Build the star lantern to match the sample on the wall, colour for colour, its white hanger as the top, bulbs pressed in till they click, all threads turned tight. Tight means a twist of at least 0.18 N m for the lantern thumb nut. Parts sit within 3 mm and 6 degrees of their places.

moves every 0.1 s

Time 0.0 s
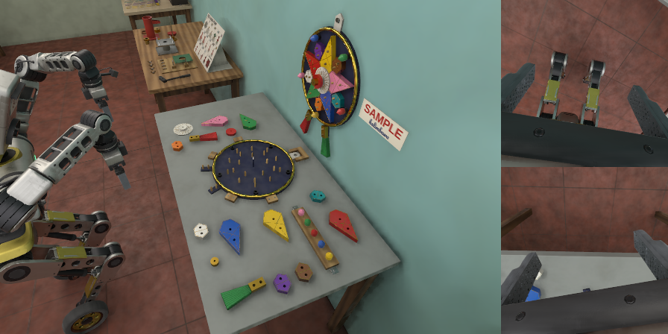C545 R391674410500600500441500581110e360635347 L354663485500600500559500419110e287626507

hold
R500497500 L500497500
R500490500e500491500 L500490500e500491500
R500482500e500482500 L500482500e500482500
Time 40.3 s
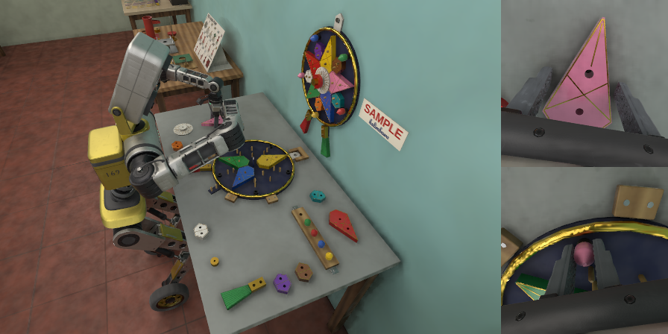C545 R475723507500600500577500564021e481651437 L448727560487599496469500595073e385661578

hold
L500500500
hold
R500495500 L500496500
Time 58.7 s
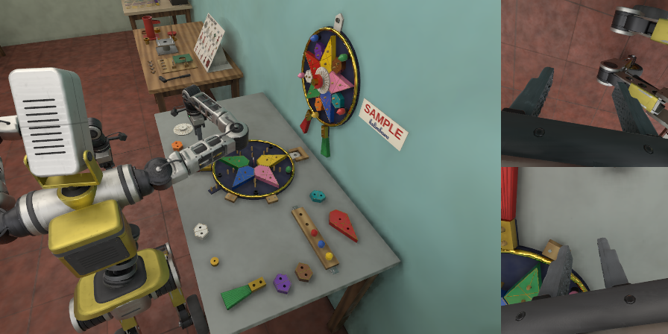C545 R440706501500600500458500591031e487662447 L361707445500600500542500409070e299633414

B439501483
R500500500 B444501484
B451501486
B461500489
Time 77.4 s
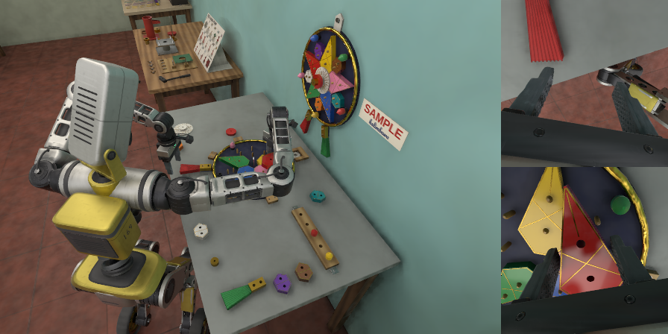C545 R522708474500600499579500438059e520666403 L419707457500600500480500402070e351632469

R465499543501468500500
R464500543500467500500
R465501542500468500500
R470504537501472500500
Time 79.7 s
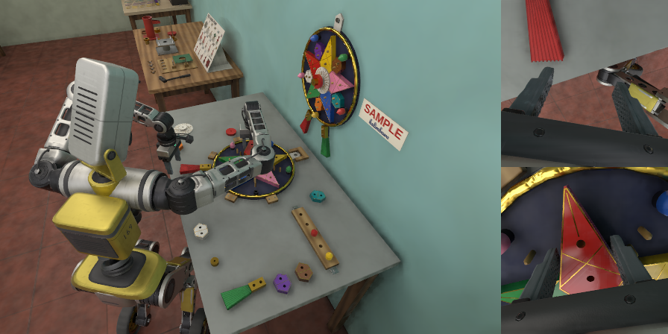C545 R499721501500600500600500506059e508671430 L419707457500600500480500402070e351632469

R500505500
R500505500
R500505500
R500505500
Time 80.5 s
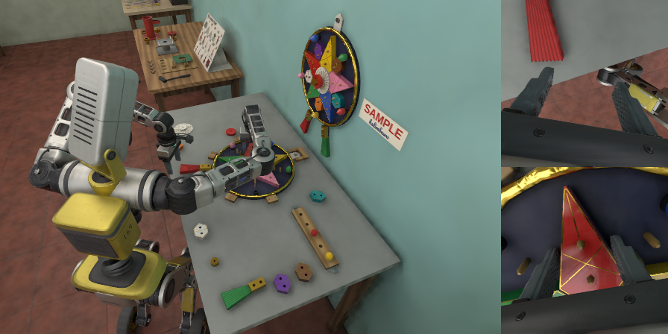C545 R499726501500600500600500506059e508673430 L419707457500600500480500402070e351632469

hold
hold
R500500500
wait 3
R500500500500500500510
hold
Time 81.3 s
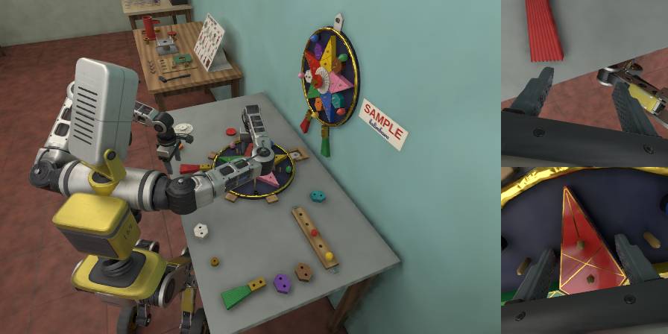C545 R499726501500600500600500506069e508673430 L419707457500600500480500402070e351632469

hold
hold
R500494500
R500478500
R499466500500498501500
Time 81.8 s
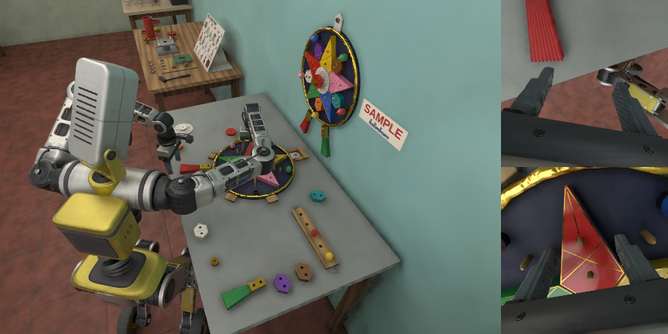C545 R499722501500600500600500506069e508671430 L419707457500600500480500402070e351632469

R496466499500491501500
R492473497499480500500
R486479495497467499500
R482484493496457498500
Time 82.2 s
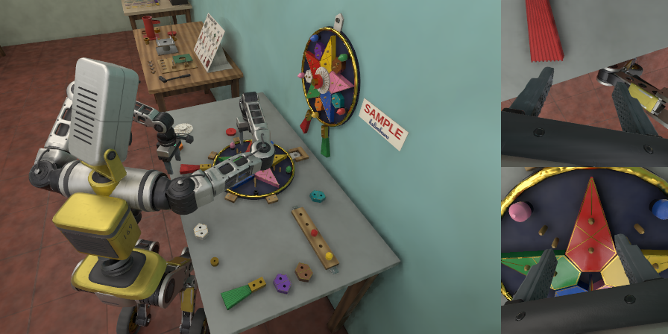C545 R495709500500600498594500535069e507666431 L419707457500600500480500402070e351632469

R481491492497451497500
R481496492497449497500
R480498493497449497500
R480499494498449497500
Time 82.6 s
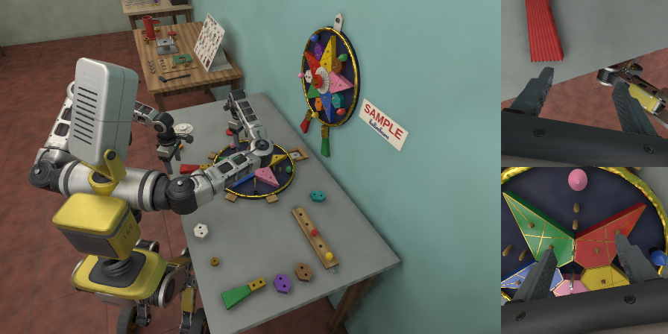C545 R487706497507600497544500590069e506665432 L419707457500600500480500402070e351632469

R480500494499449496500
R482500495500452496500
R484500496500459497500
R488500497500469498500
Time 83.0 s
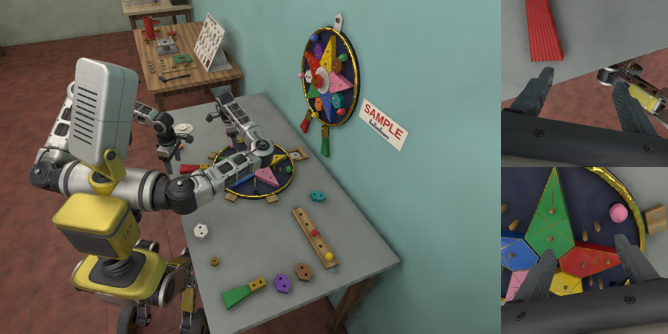C545 R479706494514599504475499597069e507665431 L419707457500600500480500402070e351632469

R493500498500482499500
R497500499500492500500
R499500500500498500500
hold
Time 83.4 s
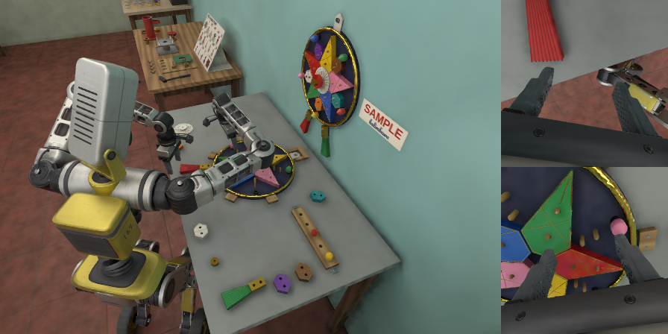C545 R477706494514599507459500591069e507665430 L419707457500600500480500402070e351632469

hold
B497500503
B487500513
B472499529
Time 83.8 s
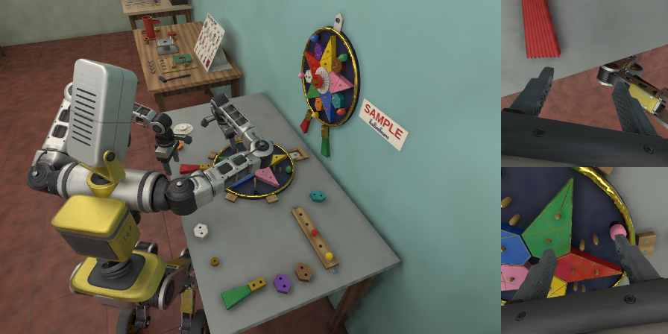C545 R474707493514599507457500590069e506665430 L417707454500600500483500402070e349632466

R498499499 B458498543
L499499499 B450498551
R499499500 B450498551
B457498544
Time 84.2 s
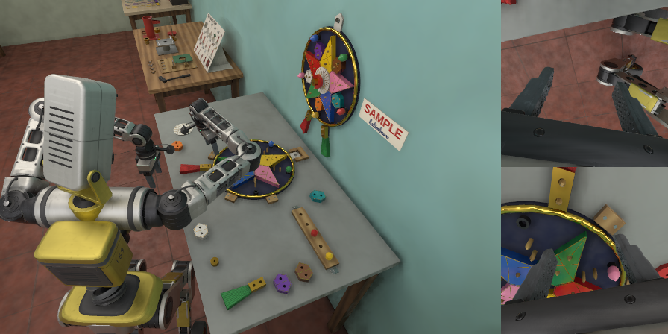C545 R454706483513599509444500583069e496665426 L404707436500600500497500400070e336632440

B470499531
B487500515
R502502501 L501501501 B506500508
B524500514
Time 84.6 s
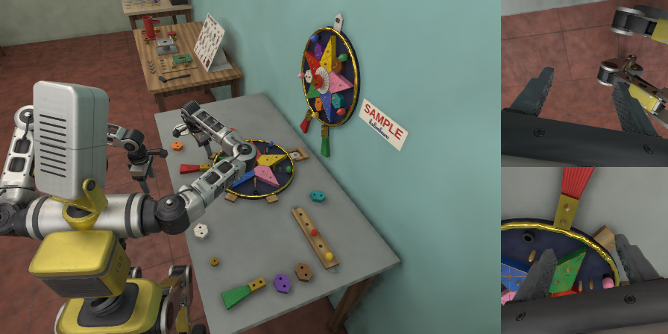C545 R448706482512599510440499580069e492665426 L400707433500600501503501400070e331632429

B539501525
R498501502 B549501534
R498500501 L499501501 B553502538
B550502536
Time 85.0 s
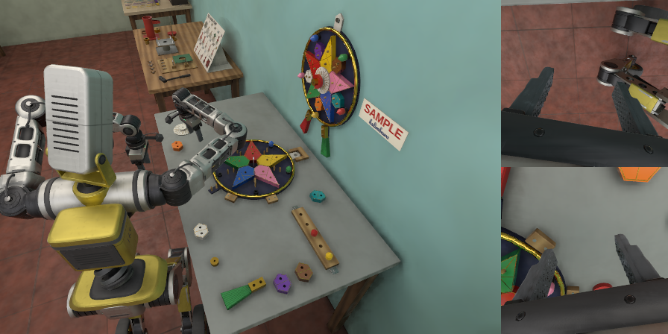C545 R432706509511599510432500573069e483665455 L390707455500600500513500401070e323632443

B541501530
B527501520
hold
R501499498 B501500496
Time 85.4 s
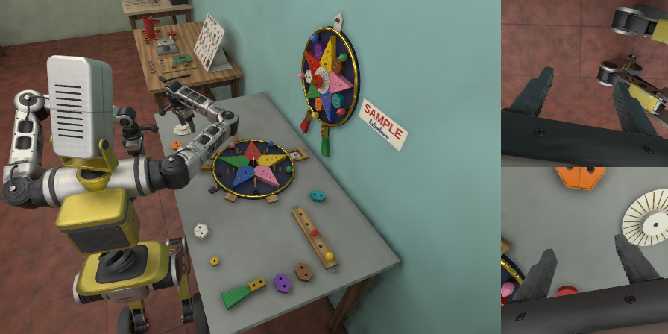C545 R423706521511599511428500570069e475665473 L384707465500600500518500402070e316632451

B499500486
B502500477
R501501501 L500500501 B504500468
R501500500 B506499459
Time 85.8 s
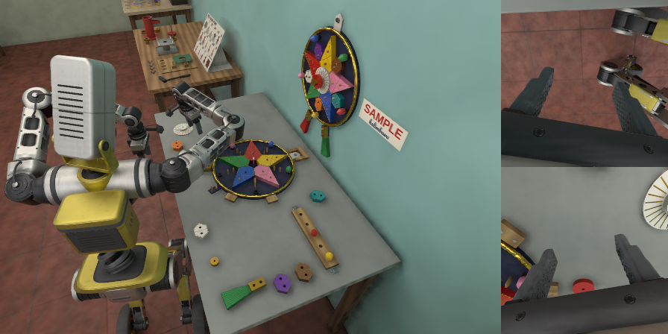C545 R434706518511599510434500575069e481665468 L390707466500600500510500400070e320632456

L501500500 B506499451
B507500443
R501500499 B508500437
B509500432
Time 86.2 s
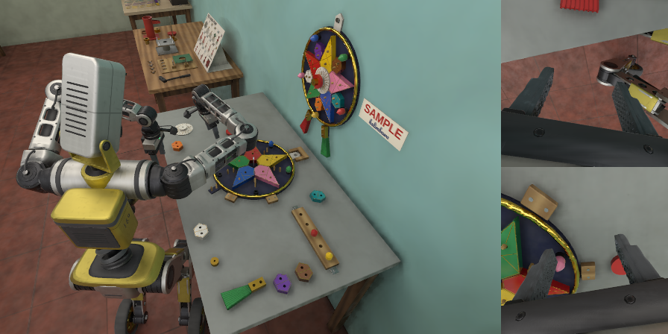C545 R457706510513599508449500586069e493665453 L404707467500600500492500400070e333632469

L501500500 B509499427
B509499423
B509499421
B509500420
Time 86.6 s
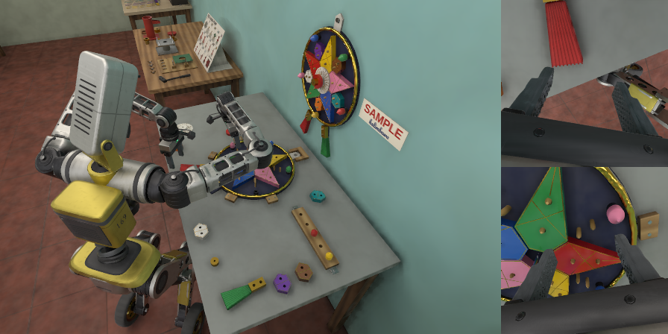C545 R484706494514599505470500595069e506665430 L423707464500600500469500405070e353632483

B510500419
B510499420
B509499423
B508499426
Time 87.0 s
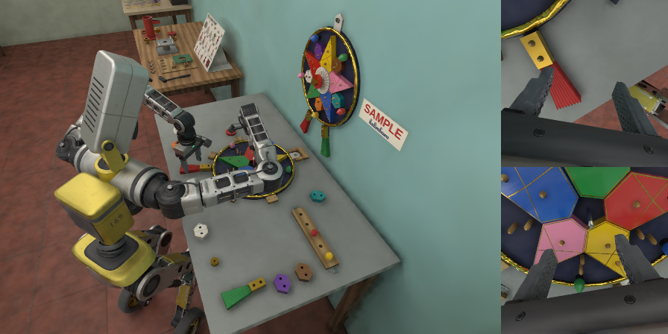C545 R507706471515599501494500600069e512665404 L440707457500600500447500415070e377632492

B508499430
B508500436
B507500443
B506500450
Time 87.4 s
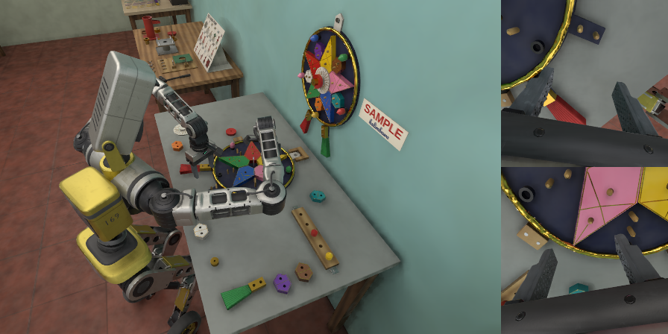C545 R520706450515599498512500599069e513665382 L452707449500600500432500427070e398632494

B505500457
R500500501 B504500466
B503500475
L499500501 B502500484
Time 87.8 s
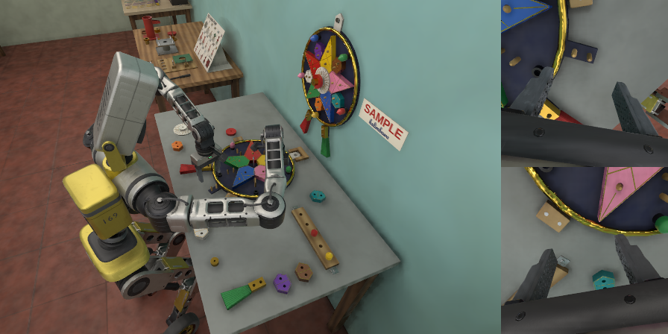C545 R526706439515599497522500598069e512665370 L457707443500600500425500433070e409632494

R499500501
hold
hold
hold
hold
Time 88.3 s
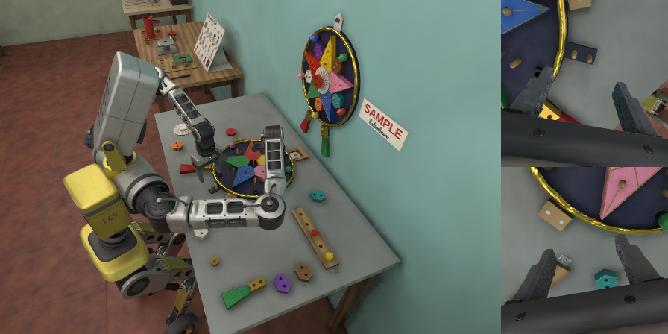C545 R526706438515599497522500597069e512665369 L457707443500600500425500434070e410632494

R501500491500503501492 L495500507500501500491
R504500479500507501500 L488500516500502500500
R507500462500512502500 L478500530500503500500
R509500448501517503500 L470500541500505501500e462501532
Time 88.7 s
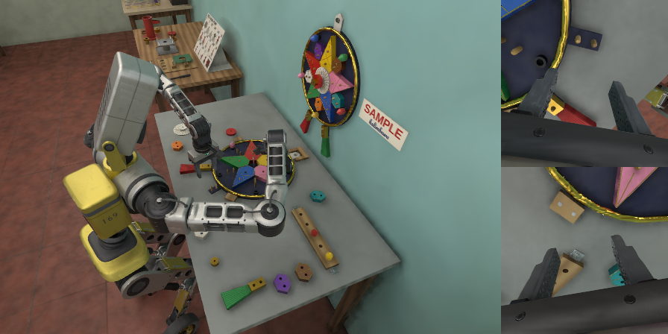C545 R527706429513599496532500595061e511665362 L452707451501600500423500436061e404632501

R510500439501520503500 L466500548500506501500e452502534
R511500436501521503500 L464500550500506500500e446505532
R512501436502521503500 L463500551500506500500e442509529
R511503436502521503500 L463501551501507500500e441513524
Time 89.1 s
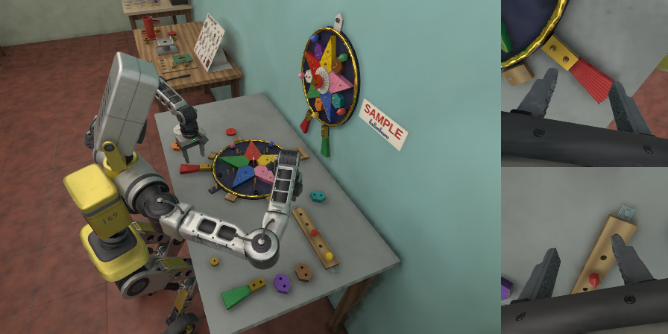C545 R532707402507600495560500580061e505666338 L437707472501600499418500443061e381635515

R511507436502520503500 L463505551501507501500e441517519
R511512437502520502500 L463510552500506501500e441520513
R512517437502521502500 L463515552500506501500
R512519438502521502500 L464519550501506500500
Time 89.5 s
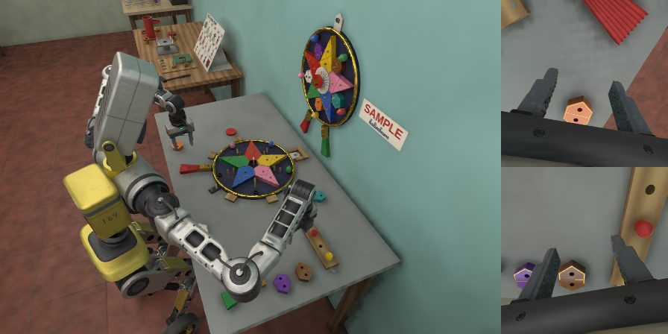C545 R537712375502600498581500558061e492666319 L421711494501600499413500451061e354644521

R510519445502518502500 L468520544501505501500
R508518456501514501500 L474519536501504501500
R505514473500509500500 L484514523501503501500
R502509488500504500500 L493509511
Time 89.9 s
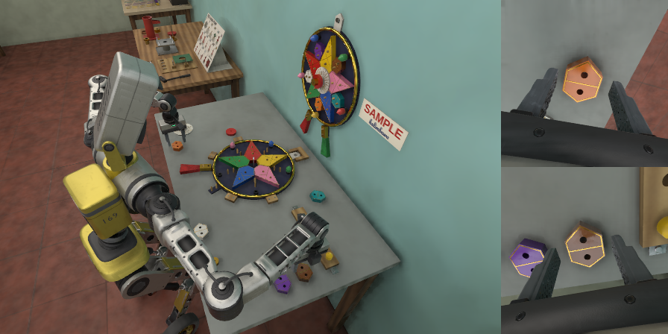C545 R541719356500600500592500539061e484666311 L409719509500600500410500457061e339653520

R501505496 L499504504
hold
hold
hold
hold
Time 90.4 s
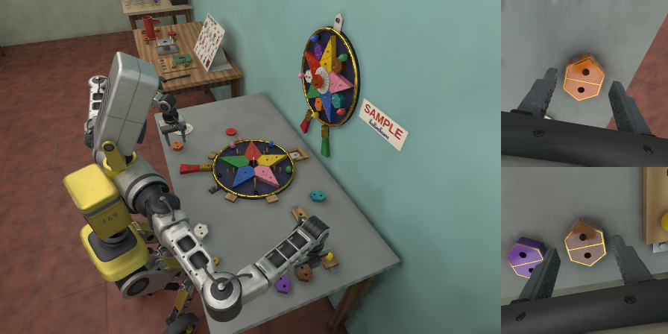C545 R541720355500600500592500538061e484666311 L409720510500600500410500457061e339654520

R500504501
R499509502
R499512501
R500512500
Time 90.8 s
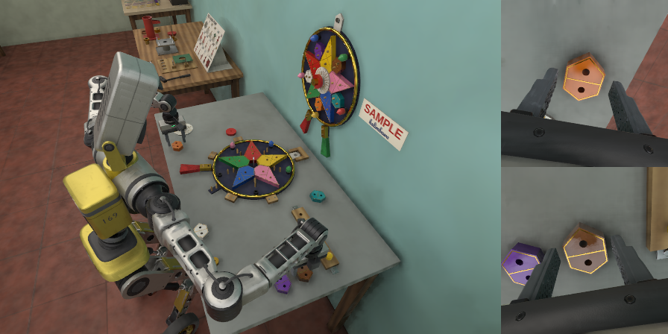C545 R541724355500600500592500538061e484666311 L409720510500600500410500457061e339654520

R500510500
R500508500
R500505500
hold
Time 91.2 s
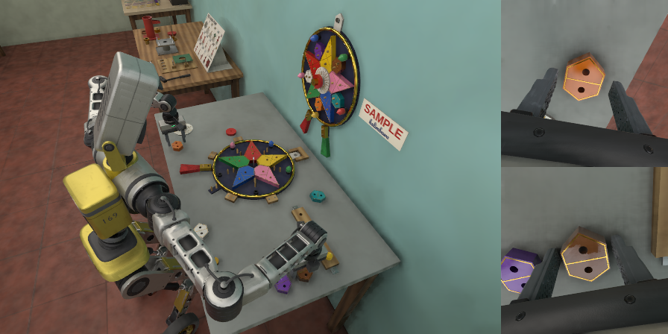C545 R541727355500600500592500538061e484666311 L409720510500600500410500457061e339654520

R500500500
hold
R500500500500500499479
hold
hold
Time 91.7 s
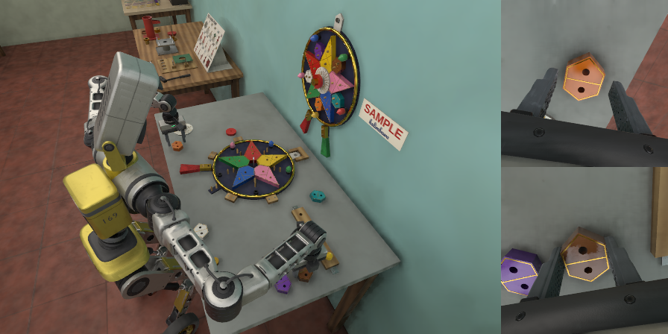C545 R541727355501600500592499538047e484666311 L409720510500600500410500457061e339654520

hold
R500497500
R499483502500502500500
R499470507501505500490
R498469522500512500500
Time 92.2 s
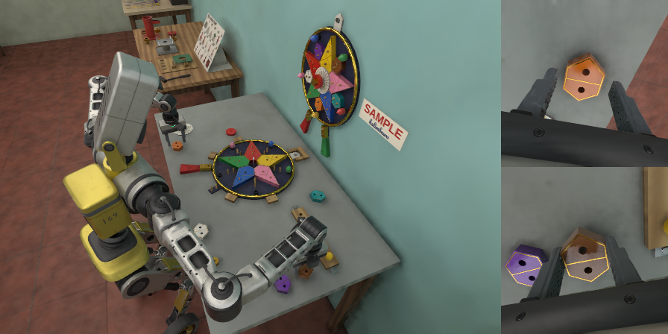C545 R541720356501600500594499535047e484665311 L409720510500600500410500457061e339654520

R496474539500520500500
R494482553500528501500
R493489562500534500500
R493495566500537500500
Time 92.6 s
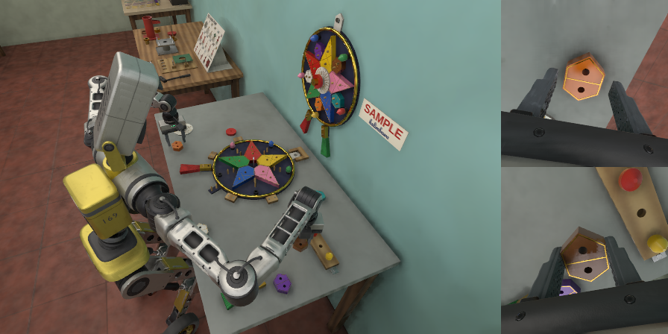C545 R538712378500600500600500496047e494667321 L409720510500600500410500457061e339654520

R493498566501537500500e529500541 Le499500500
R493500565501537500500
R494499566500537500500
R493501566500537500500
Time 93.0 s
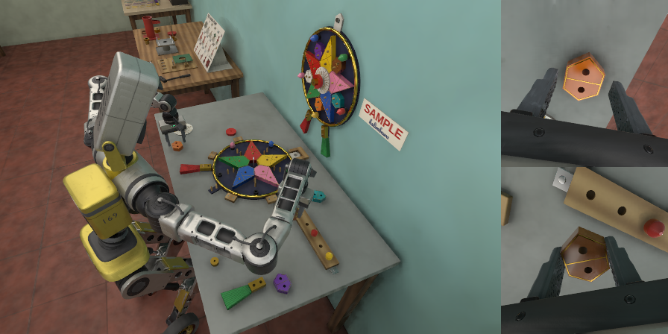C545 R535711406500600500583500444047e506667341 L409720510500600500410500457061e339654520

R493500566501537500500
R493500566501537499500
R493500566500537499500
R493501566500537500500
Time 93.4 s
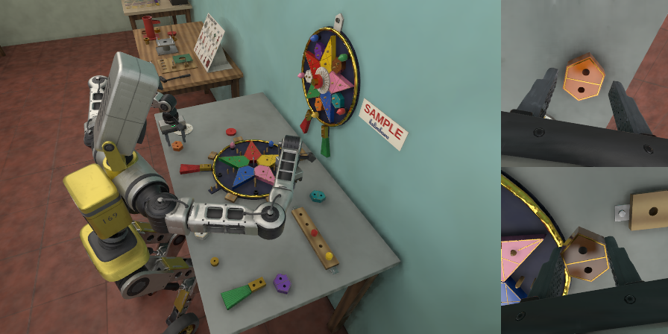C545 R532711435500600500541500409047e512668367 L409720510500600500410500457061e339654520

R493502565501537500500
R493507563501535499500
R494512559501533499500
R496513544500525499500
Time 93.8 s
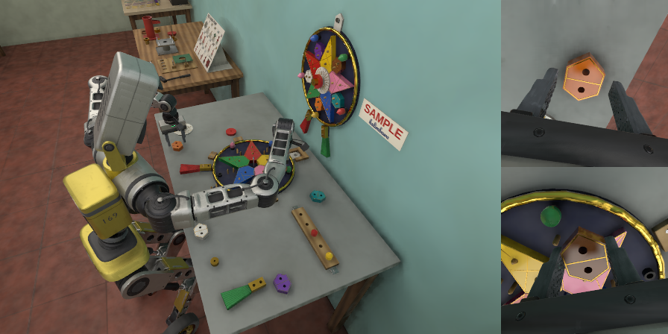C545 R528714463500600500490500401047e507668394 L409720510500600500410500457061e339654520

R498510527500516500500
R500505512501508500500 L500500500
hold
hold
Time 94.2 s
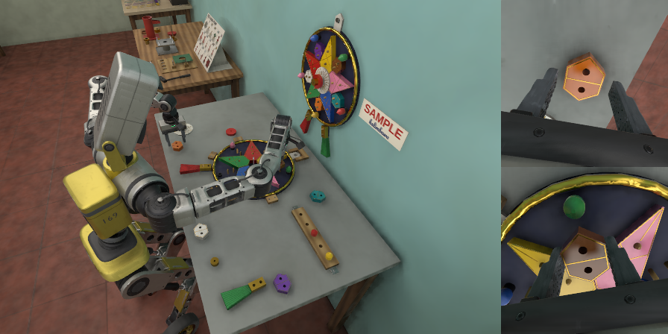C545 R528717470500600500475500403047e504668402 L409720510500600500410500457061e339654520

hold
R500501500
R501502500 L499502500
R501503500499499500500 L499503500500500499500
